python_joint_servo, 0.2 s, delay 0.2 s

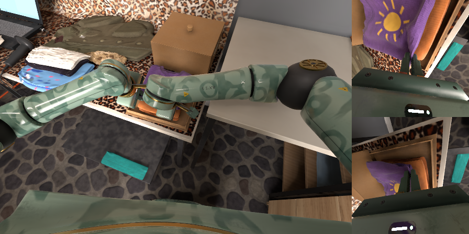R joints 85 1 -102 92 -164 105 167, 486 42 77, 42 -9 -90, -88 21 -43, 5. L joints 53 41 -61 113 67 -95 -14, 521 172 76, 42 -10 -90, -88 21 -43, 7. Torso joints 262. Base. Head 5 60. Camera 165 6 559, 50 4 -87, 9 -100 0
right.servo_j([1.484, 0.025, -1.773, 1.600, -2.866, 1.831, 2.911])
right.gripper.move(0.005)
left.servo_j([0.930, 0.724, -1.060, 1.966, 1.161, -1.658, -0.247])
left.gripper.move(0.007)
torso.move(0.262)
base.move(0.000, 0.000, 0.000)
head.move(0.089, 1.049)

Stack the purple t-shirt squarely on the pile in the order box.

right.servo_j([1.486, 0.010, -1.811, 1.619, -2.861, 1.821, 2.967])
right.gripper.move(0.003)
left.servo_j([0.895, 0.747, -1.068, 2.002, 1.125, -1.641, -0.233])
left.gripper.move(0.004)
head.move(0.090, 1.049)
